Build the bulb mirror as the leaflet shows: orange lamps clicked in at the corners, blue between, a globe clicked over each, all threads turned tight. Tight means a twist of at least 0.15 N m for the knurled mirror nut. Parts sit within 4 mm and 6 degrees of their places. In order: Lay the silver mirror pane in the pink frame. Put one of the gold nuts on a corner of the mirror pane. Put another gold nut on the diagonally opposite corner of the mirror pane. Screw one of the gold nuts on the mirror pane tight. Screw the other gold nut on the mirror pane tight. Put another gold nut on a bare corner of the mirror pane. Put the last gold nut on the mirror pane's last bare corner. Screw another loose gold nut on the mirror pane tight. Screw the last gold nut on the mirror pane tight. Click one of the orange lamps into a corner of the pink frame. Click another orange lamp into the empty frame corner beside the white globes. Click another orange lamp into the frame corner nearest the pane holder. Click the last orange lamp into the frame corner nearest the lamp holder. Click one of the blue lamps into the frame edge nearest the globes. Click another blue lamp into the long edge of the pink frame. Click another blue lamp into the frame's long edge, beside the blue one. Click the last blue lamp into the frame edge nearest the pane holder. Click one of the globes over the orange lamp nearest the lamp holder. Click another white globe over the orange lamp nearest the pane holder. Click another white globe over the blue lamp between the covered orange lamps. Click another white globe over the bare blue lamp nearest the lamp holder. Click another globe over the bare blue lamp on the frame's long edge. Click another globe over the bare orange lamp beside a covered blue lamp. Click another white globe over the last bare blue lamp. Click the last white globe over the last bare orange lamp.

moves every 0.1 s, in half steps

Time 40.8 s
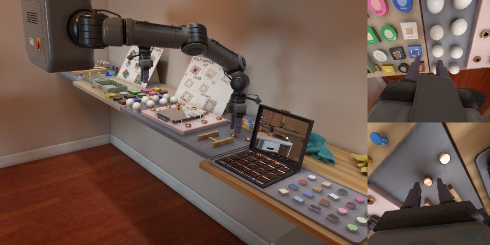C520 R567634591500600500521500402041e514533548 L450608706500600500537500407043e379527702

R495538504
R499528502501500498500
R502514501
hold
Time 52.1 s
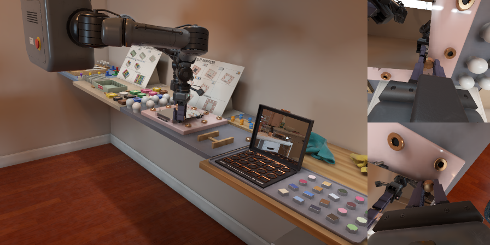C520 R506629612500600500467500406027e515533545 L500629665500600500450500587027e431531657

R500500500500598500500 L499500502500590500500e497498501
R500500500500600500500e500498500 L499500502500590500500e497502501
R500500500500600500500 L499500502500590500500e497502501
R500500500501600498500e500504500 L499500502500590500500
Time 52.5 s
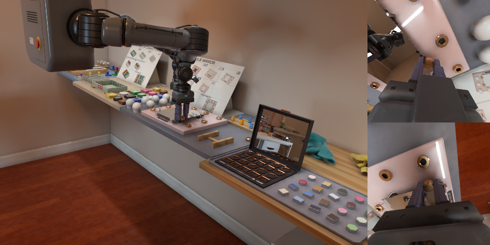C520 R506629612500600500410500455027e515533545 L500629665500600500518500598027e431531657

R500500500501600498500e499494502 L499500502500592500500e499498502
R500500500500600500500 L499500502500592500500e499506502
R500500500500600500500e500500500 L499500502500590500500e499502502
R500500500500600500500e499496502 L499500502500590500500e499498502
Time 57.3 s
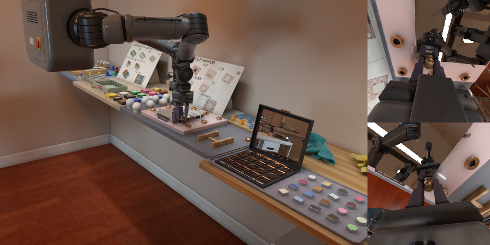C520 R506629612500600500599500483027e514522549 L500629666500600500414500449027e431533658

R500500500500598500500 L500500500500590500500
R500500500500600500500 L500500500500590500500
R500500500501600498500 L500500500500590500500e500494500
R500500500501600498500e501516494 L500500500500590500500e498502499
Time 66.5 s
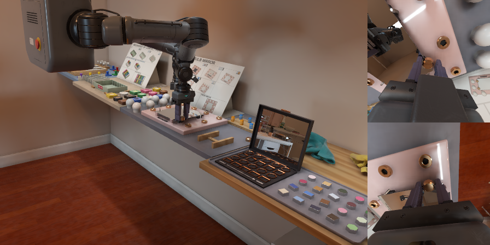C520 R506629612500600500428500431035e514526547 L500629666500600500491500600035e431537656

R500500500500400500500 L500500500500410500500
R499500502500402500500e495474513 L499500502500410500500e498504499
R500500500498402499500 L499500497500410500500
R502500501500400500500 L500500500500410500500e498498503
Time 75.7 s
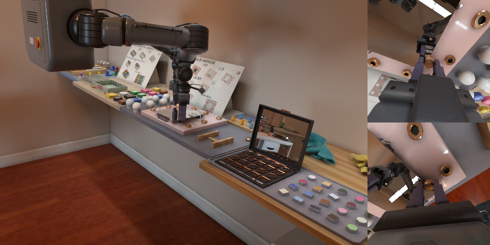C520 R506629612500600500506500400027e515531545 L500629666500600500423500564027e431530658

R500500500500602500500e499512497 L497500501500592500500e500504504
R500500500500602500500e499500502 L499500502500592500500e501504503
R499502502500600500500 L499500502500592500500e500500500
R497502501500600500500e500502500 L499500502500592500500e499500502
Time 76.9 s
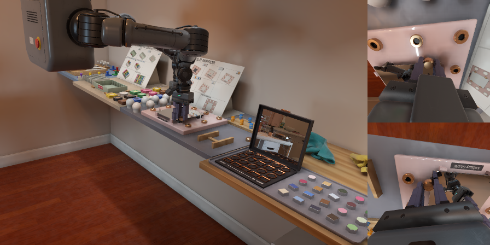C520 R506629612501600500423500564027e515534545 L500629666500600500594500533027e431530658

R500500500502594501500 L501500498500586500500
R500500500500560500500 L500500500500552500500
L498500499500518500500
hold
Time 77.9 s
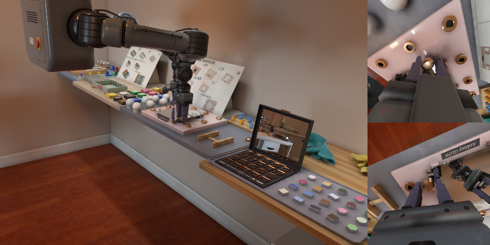C520 R506629612500600500450500587038e515536544 L500629666500600500600500501038e431528658

hold
R501488498 L497486501
R502468497e504472493 L495464501500498500500
R513450487501492498500e508448486 L479450511500492500500
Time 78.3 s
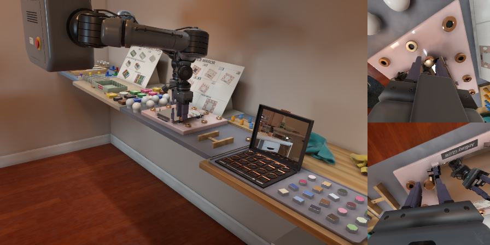C520 R506628612500600500450500587038e515533544 L500627666500600500600500501038e430525659

R526440469500478500500e511432467 L452446522500482500500
R533440452499470502500e508418451 L427452533499476502500
R537448443500470500500e504430446 L415468538499476502500
R538456441500470500500e502452443 L407478538500476500500
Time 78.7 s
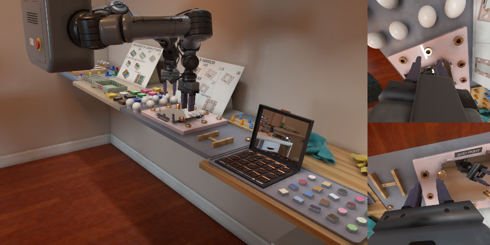C520 R513613602501600500434500575038e517518534 L485616673500600500598500518038e418514676

R537464445499472502500 L406480540500476500500
R533476452497476501500 L405482541499476502500
R527490463500480500500 L408478541497474501500
R517500475500486500500 L408478541499474502500
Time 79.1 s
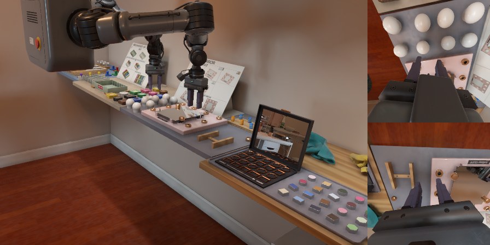C520 R521608591500600500421500561038e517514522 L465611682501600500593499536038e398509692

R507502488 L406480540499476502500
L411482540500476500500
L414486539500476500500e415486526
L425494532499480502500e429492518
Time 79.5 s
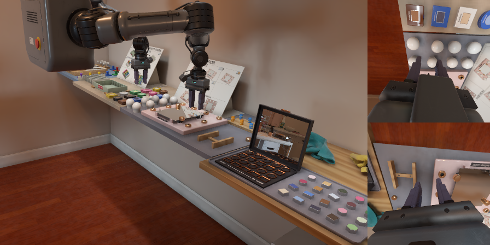C520 R521608590500600500419500559038e516514521 L444607691501600500585499553038e378506700

L443506524499486502500
L466512514500490500500
hold
hold
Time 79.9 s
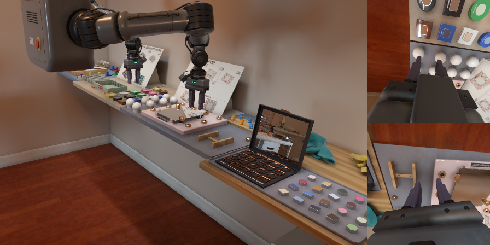C520 R521608590500600500419500559038e516514521 L436608694501600500580499560038e369507702

L502500501
hold
B500499503
B498497510
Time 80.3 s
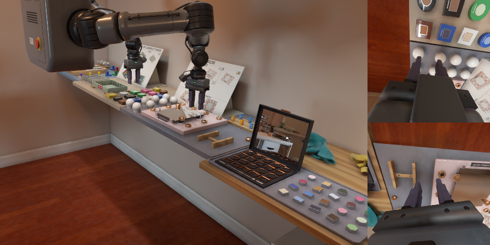C520 R521608590500600500419500559038e517514522 L436608695501600500580500560038e369507702

B497493521
B495489533
B494485543
B493482552
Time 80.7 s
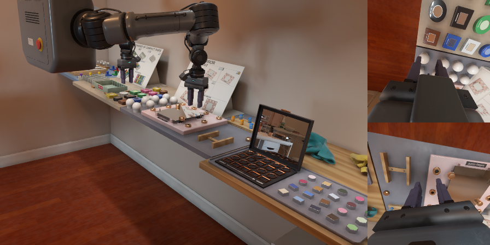C520 R520608598500600500414500551038e522514529 L425608694501600500574500567038e358507695

B492480559
B491478566
B491476571
B491475574
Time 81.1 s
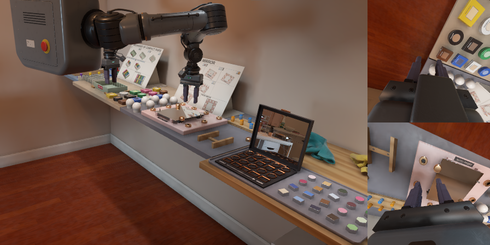C520 R514608615500600500405500532038e530514548 L402608689501600500559500581038e336507677

B490475575
B490474576
L498500499499500502500 B491475574
B491476571
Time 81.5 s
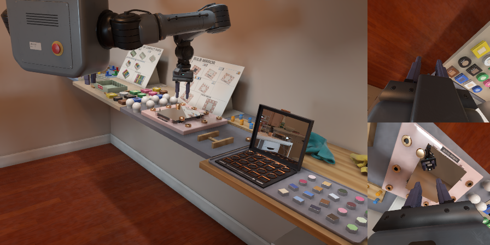C520 R504608632500600500400500509038e535514571 L377608678500600500538500592038e316507651

B491478565
B492480559
B494483551
B495486542
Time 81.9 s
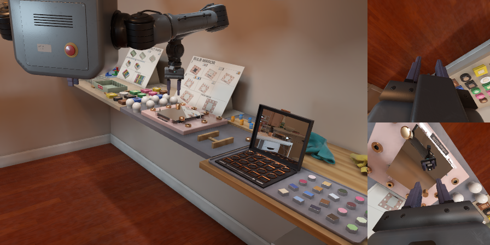C520 R493608644500600500400500490038e535514589 L360608665500600500520500598038e305507627

B495490532
B497493521
B499497509
hold
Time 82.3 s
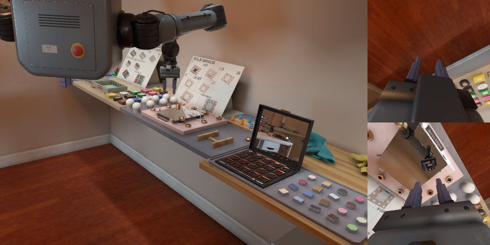C520 R488608648500600500401500483038e534514596 L354608660500600500513500599038e302507618

hold
hold
hold
hold
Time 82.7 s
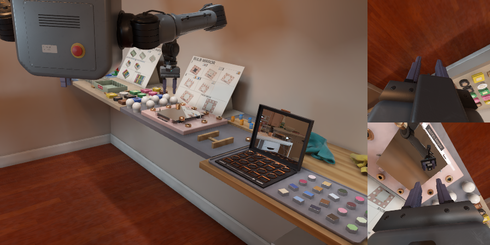C520 R489608648500600500401500484038e534514596 L354608660500600500513500599038e302507618

R526504499502506501504
R554510500504514500500
R579514496504520500500
R595516496506524501500
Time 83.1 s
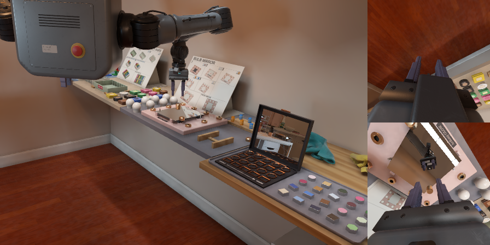C520 R502610647500600503400500495038e540516590 L354608660500600500513500599038e302507618

R603518499507526500500e540512445
R604518497507526500500e534508448
R604516497507528500500
R604516497508528498500
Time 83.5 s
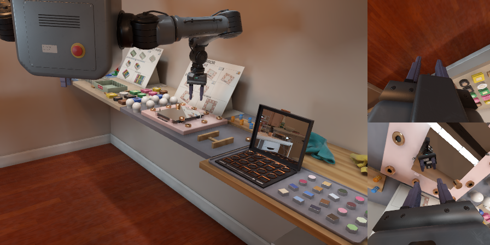C520 R526614646501600508401500517042e548519578 L354608660500600500513500599038e302507618

R604518497507526497500
R604518497507526497500
R604518497507526497500
R606516498507526497500e510504476
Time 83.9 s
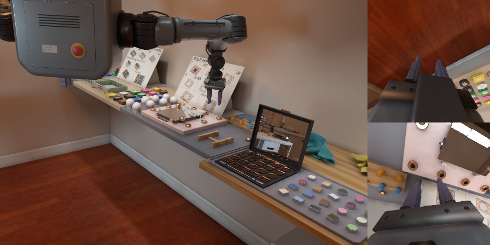C520 R549619645505599513407500536042e552523569 L354608660500600500513500599038e302507618

R604516497507526497500
R604516497507526497500
R604518497507528497500
R606518498508528495500
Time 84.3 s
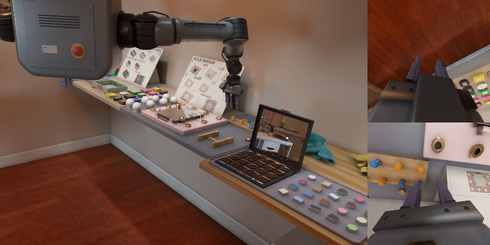C520 R573622645510598516417500555042e552525567 L354608660500600500513500599038e302507618

R606516498506526494500
R605516495506526494500e493510519
R604518497506526494500e487514530
R600522497506524494500e483522536
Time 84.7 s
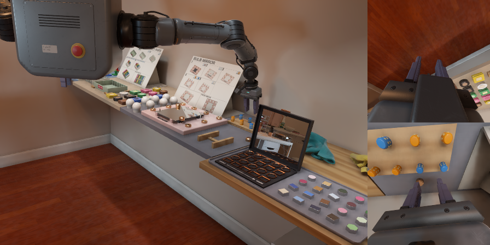C520 R597626643517597517429500571042e551528572 L354608660500600500513500599038e302507618

R575528499505520496500
R548528498504516498500
R522518499
R506506501501502498500
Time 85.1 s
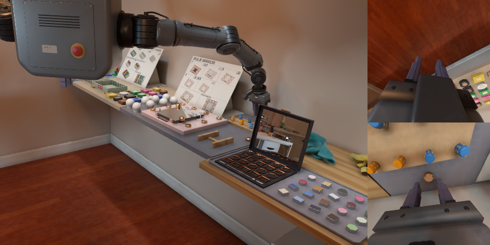C520 R606631643520596517436499577042e547534578 L354608660500600500513500599038e302507618

hold
hold
R497520501
R497538501
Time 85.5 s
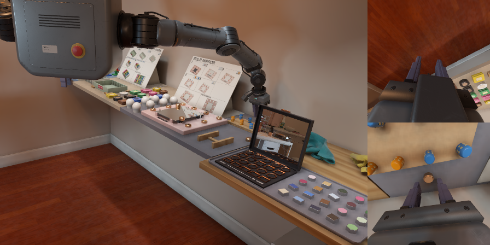C520 R606634643520596517436500577042e547535579 L354608660500600500513500599038e302507618

R496538500
R498528499
R502514501
hold
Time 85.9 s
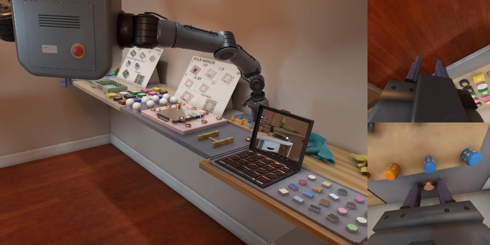C520 R606639643520596517436500577042e545539581 L354608660500600500513500599038e302507618

R500500500
R498500499498500499460
R500500500498500499460
R500500500500500500460
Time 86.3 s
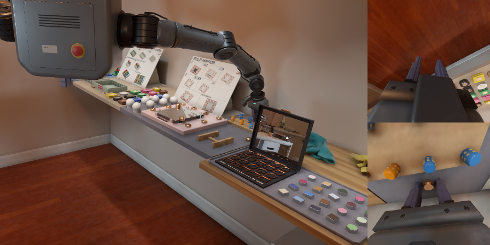C520 R606639643521596517436500577031e545539581 L354608660500600500513500599038e302507618

R500500500500500500462
hold
hold
R498496499
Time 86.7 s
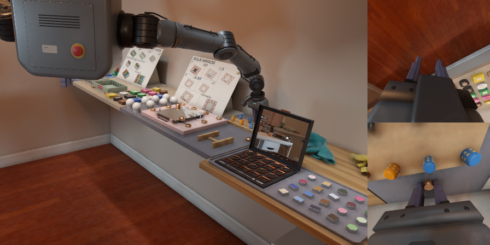C520 R605639643521596517436500577027e545539581 L354608660500600500513500599038e302507618

R496474500500494500500
R487452502500486500500
R454450503500480500500
R417462502500476500500
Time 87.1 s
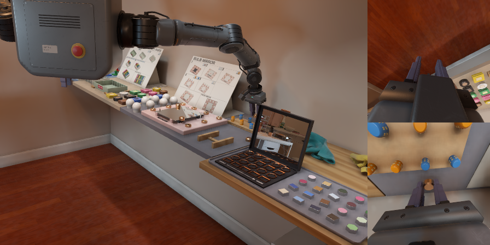C520 R598630644519596519428501569027e550532574 L354608660500600500513500599038e302507618

R397478501499474502500e521466445
R391490503499474502500e514476462
R390494504499474502500
R390494502499472502500
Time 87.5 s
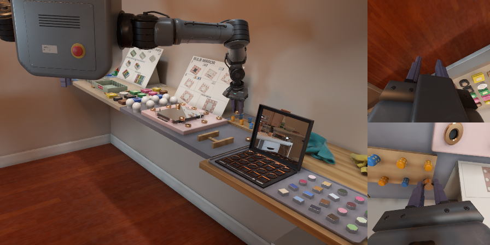C520 R574627644515596522415501553027e553527564 L354608660500600500513500599038e302507618

R390494502502472501500
R390494502502474501500
R390494502499474502500
R391494503497474501500e495490516 Le500498500
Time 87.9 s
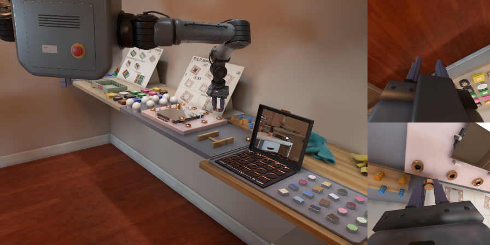C520 R549626645509596525406500534027e554526561 L354608660500600500513500599038e302507618

R390494504499474502500e494492522
R390494504500474500500e490492524
R391496500500472500500e490494529
R390494502499472502500e486492536
